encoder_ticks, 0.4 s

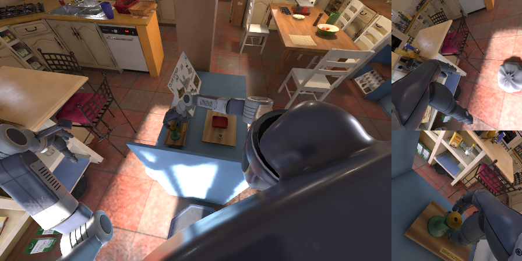R joints 48 61 -96 61 96 -45 -52, 564 -219 991, -1 -1 -100, 59 81 -1, 40, tips 16 19 124, 24 75 125, 6 74 125, -10 42 58, -22 41 53. L joints 0 37 -1 102 0 -101 1, 545 189 1209, 0 0 -100, -100 0 0, 96, tips 15 12 123, 21 -106 124, 4 -106 125, -13 -107 122, -28 -104 102. Torso joints 813. Base. Head -36 56. Camera 93 -43 1662, 46 -33 -83, -58 -81 0
2600,2741,956,2738,3141,1539,1451,40,16,19,124,24,75,125,6,74,125,-10,42,58,-22,41,53,2048,2464,2037,3204,2048,897,2059,96,15,12,123,21,-106,124,4,-106,125,-13,-107,122,-28,-104,102,813,0,0,2048,1644,2681

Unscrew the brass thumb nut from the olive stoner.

2659,2692,927,2895,2673,1616,2117,40,15,19,124,24,75,125,6,74,125,-10,41,64,-22,40,56,2048,2464,2037,3203,2048,898,2059,96,15,12,123,21,-106,124,4,-106,125,-13,-107,122,-28,-104,102,813,0,0,2048,1645,2680
